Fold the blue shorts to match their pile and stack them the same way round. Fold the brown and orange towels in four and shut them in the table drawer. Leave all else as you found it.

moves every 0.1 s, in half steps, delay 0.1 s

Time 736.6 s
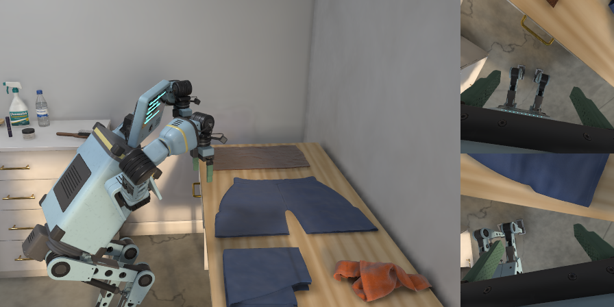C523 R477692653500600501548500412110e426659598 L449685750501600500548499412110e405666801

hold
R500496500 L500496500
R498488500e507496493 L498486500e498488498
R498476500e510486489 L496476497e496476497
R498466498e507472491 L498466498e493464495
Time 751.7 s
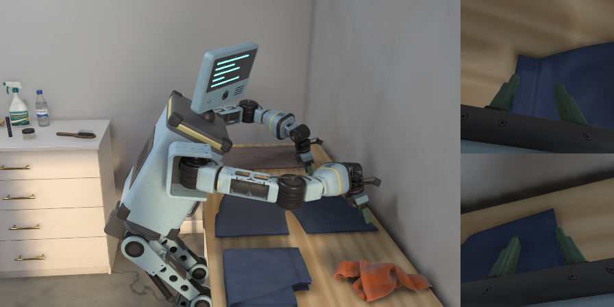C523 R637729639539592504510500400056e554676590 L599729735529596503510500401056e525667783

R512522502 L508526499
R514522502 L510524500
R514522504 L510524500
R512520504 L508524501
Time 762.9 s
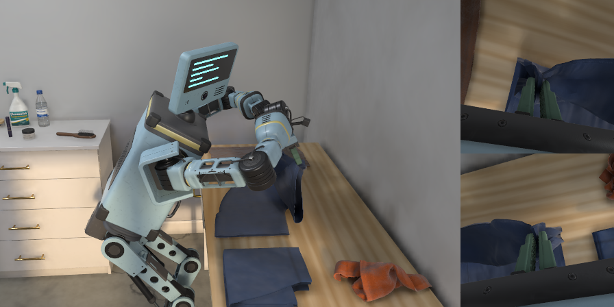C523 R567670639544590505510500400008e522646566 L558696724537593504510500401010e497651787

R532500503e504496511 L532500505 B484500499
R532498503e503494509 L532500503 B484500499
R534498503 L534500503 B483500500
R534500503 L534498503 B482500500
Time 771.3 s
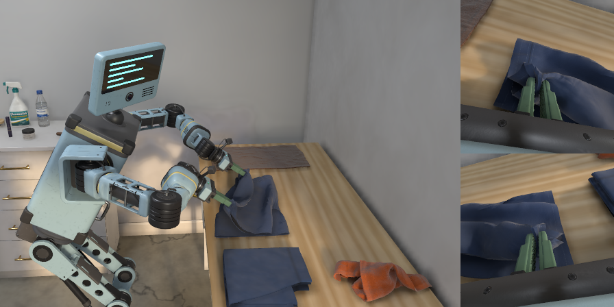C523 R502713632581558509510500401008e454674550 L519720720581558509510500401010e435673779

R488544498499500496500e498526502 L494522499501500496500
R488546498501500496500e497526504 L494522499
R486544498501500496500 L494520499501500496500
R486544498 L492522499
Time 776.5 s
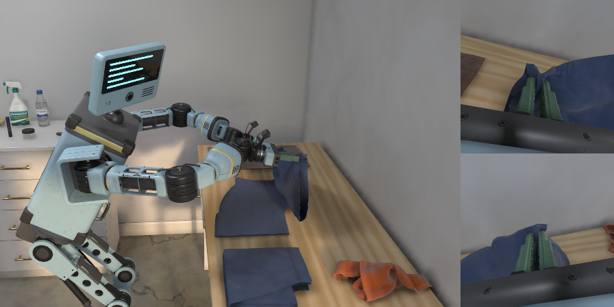C523 R566666638598517510510500401008e465661572 L557694724593536509510500401010e445666765

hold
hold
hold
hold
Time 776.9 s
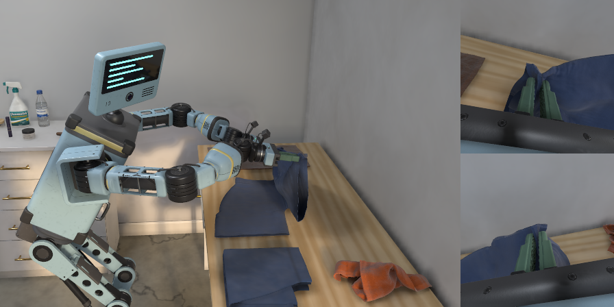C523 R566666638598517510510500401008e465661572 L557694724593536509510500401010e445666765

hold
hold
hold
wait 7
R480508497 L488504500502500502500
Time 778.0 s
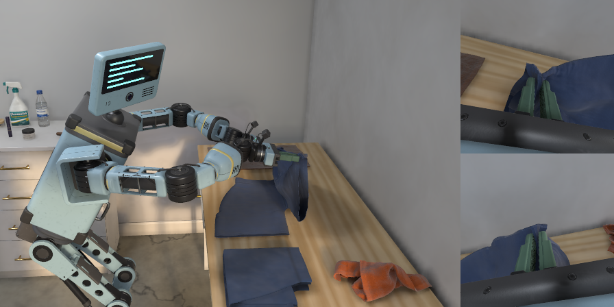C523 R566666638598517510510500401008e465661572 L557694724593536509510500401010e445666765

R460516496 L476508498501500504500
R450520494 L470508497499500504500
R450518494e489506470 L470506497499500504500
R454520495e488504472 L470508497499500506500
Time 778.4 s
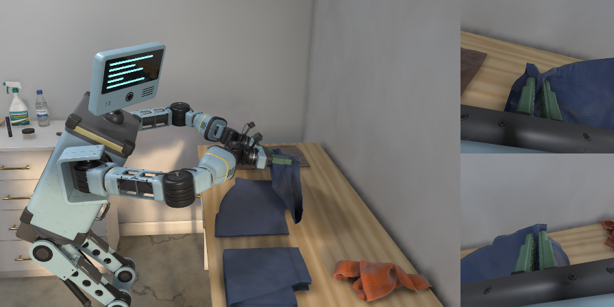C523 R556670637598517510510500401008e463663566 L551696723592539509510500401010e443666769

R454522495e490508476 L472510498
R454532497e490518476 L474516498499500504500
R456538497e491520480 L474522498499500506500
R458544495e489522478 L474526498499500506500
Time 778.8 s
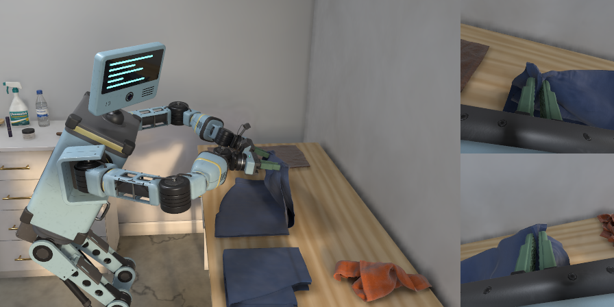C523 R546676636598517510510500401008e460666560 L545699723590542509510500400010e441667771

R458544495e491522482 L476522496499500506500
R458544495e492524487 L476526496
R458544497e492524487 L474524498499498506500
R456544497e490522484 L474524498499500506500
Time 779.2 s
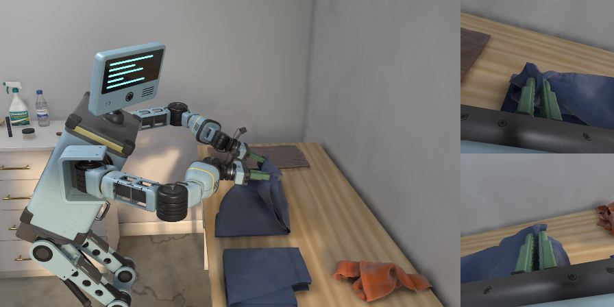C523 R537686635598517510510500401008e458671557 L540705722588546509510500401010e440668773

R456544495e490524486 L476524498501500506500
R458542495e490524486 L474526498501500504500
R460542496e492520489 L476524498499500504500
R476526498 L486516498
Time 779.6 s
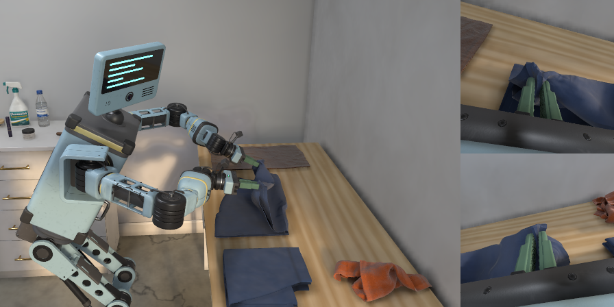C523 R527695634598517510510500401008e456676554 L534710721587549509510500401010e439670775

R492506499 L496504499500500502500
R500502500
hold
hold
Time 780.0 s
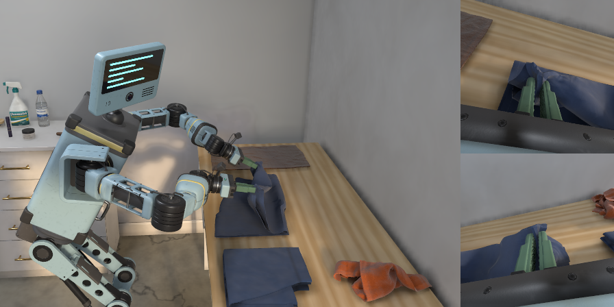C523 R527696634598517510510500400008e456676554 L534711721586550509510500400010e439670775

hold
hold
hold
hold
R484518500 L490510498
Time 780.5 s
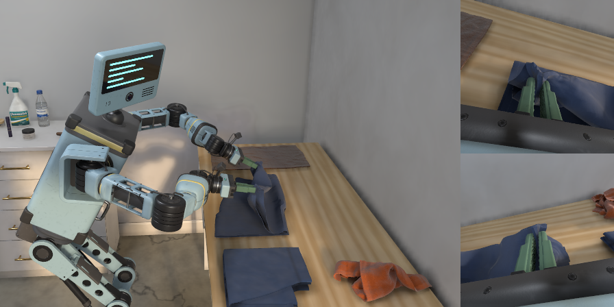C523 R527696634598517510510500400008e456676554 L534711721586550509510500400010e439670775

R470536497 L480522499500500502500
R464544496 L476528498
R466542497500500498500 L478526497500500502500
R464544496e493522495 L478526499500500502500
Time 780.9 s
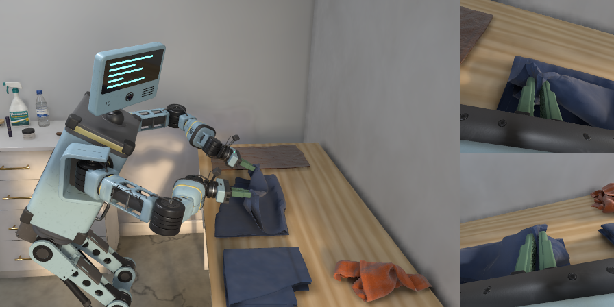C523 R520703634598517510510500401008e454682553 L530715721586551508510500400010e437672776

R464544496 L478526499
R464542496 L478526499500498502500
R466542497 L478526499499500504500
R466544497 L478526499499500504500
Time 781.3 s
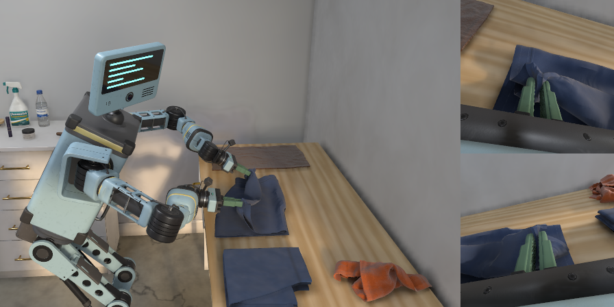C523 R513713633598517510510500401008e453688552 L525720720585552509510500401010e436675778

R464544496e492522499 L478526499
R464542496 L476526496500500502500
R468540497 L478524497
R480526499 L488516498
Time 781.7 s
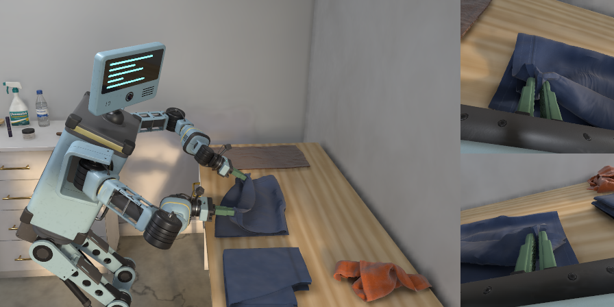C523 R505722632598517510510500400008e451693552 L520726720584554508510500401010e435678779

hold
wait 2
R500500500
hold
R500500498500498500511 L498500502500500500510
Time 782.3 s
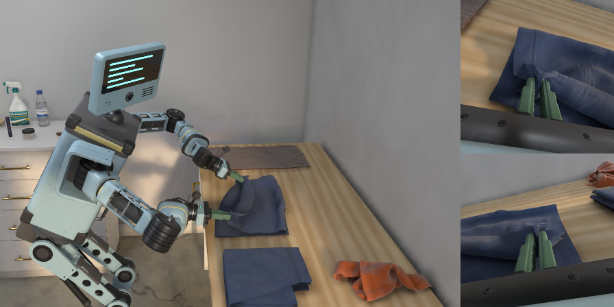C523 R504724632598517510510500400008e450694552 L520728720584554508510500401010e435678779

R499500494 L497500508500500500508
R498500488500500500526 L496500512500500500521
R498502486 L496500514
R496500485500500500514 L494500513500500500526
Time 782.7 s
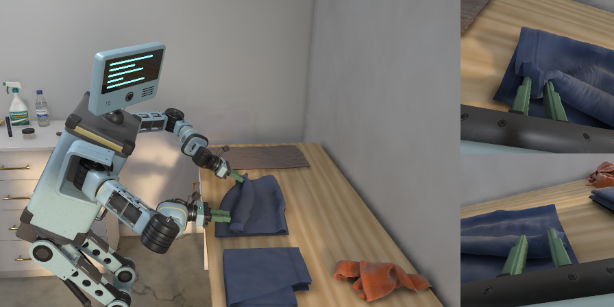C523 R503724630598517510510500401036e449693550 L519728722584554508510500401035e433678780

R494498487 L492498513
R492496487500500500510 L488496510500500500510
R492494489 L488494510
R490490488500500502500e496488489 L487490508500500502500
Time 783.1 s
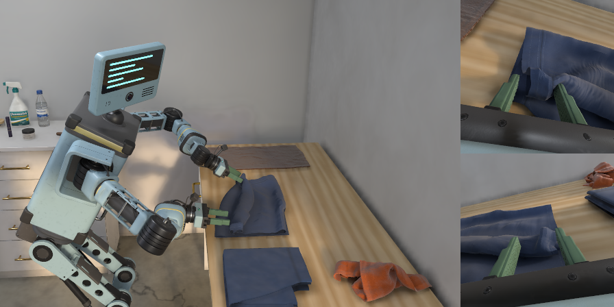C523 R502724627598517510511500401056e447693547 L517727724584554508510500401056e431677783

R483478491500502510500e500476488 L473474504499500506500
R476466496499502520500 L462460498499500508500
R472460498497500522500 L458454495501500508500
R472462496497500522500 L458456495500500510500
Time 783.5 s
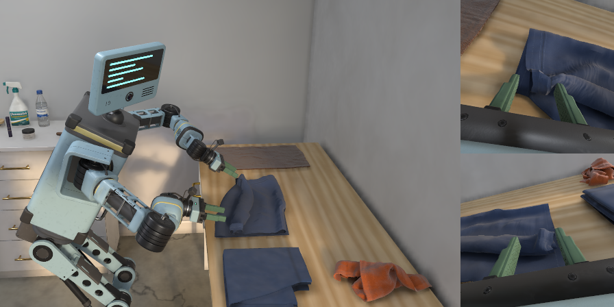C523 R497717626595528510510500401056e447687545 L509720724581558508510500400056e428673786

R474462496499500522500 L460454496498500510500
R478466499499500520500 L464460496499500508500e491468509
R486480500 L480478499
R496494499499500504500
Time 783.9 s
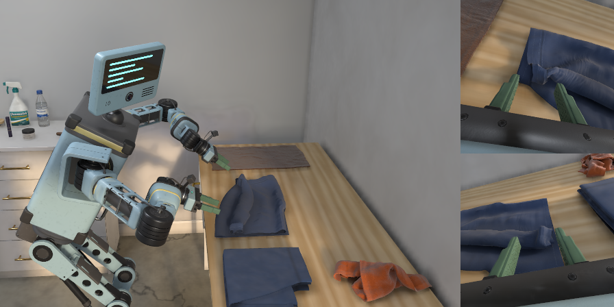C523 R492711625591540510511500401056e447681543 L502712724578562508510500400056e426667788

hold
hold
hold
R519506509498502514508e515484510 L516498490498500510508
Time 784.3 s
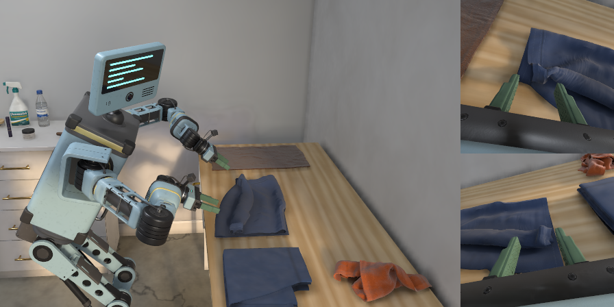C523 R492711625591541510511500401056e447681543 L502712724578562508510500400056e426667788

R538510516498502528517e523470520 L531496481499500520517
R548508520497500534500 L540494476498500524500
R546508517497500534512 L538496476498500524508
R544508517497500534500 L536494475499500522500
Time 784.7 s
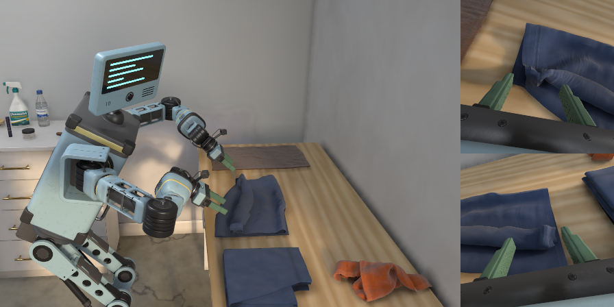C523 R501712629579560508510500400082e452676548 L510711719567574507510500401081e433663781

R542508519497500534508 L536492475497500522509
R544508519497500534500 L536494475496500524500
R542510519497500532505e525480536 L536496477499500522505
R540514518497500530500 L535506481499500520500
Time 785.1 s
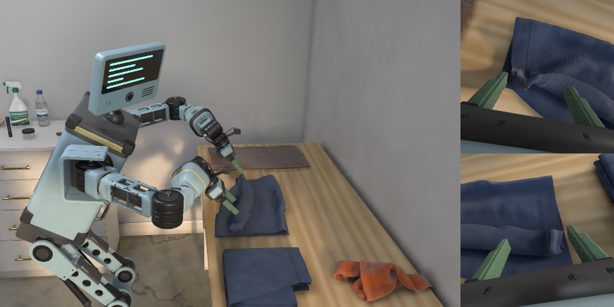C523 R511714633562578506510500401095e457672555 L518710714554584505510500401095e441660772

R540516516498500528505 L534516487497500518505
R540520516498500526500 L534524489498500516500
R540520516498500526505 L534524489500500516505
R538520516498500526500 L534524489500500516500
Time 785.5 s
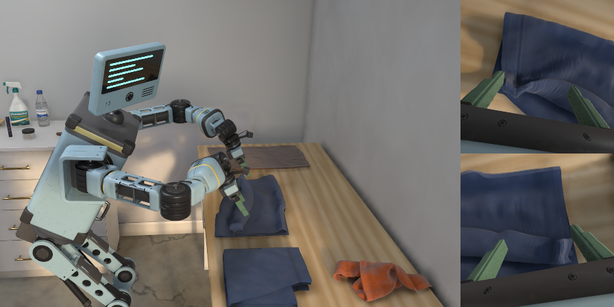C523 R519718637545589504510500401105e462671565 L525714711542591504510500401105e447662762

R538520516498500526505 L534522489498500516505
R538520516498500526500 L534522489498500516500
R536520514498500524500 L532524491500500514500
R525526508498500516500 L521532495500500510500
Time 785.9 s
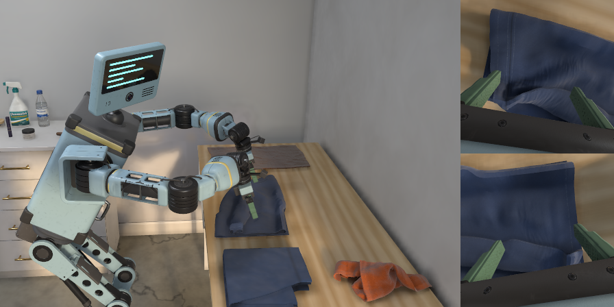C523 R528723641526596503511500401110e467672577 L533719709530595503510500400110e452665750

R514534502499500508500 L510542498499500506500
R506536501499500504500e502510512 L504546501499500504500
R506534501499500504500 L504544501499500504500
R506534499 L504544501
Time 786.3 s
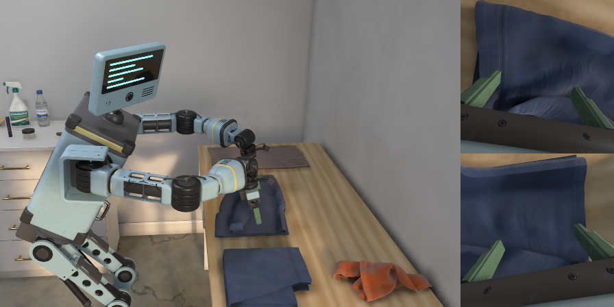C523 R530730641521598502511500401110e467674582 L534728709526596503510500400110e453670746

R506536499499502504500 L504542501500500502500
R504522501 L502526500
R502506502500500500500 L502508500500500502500
hold
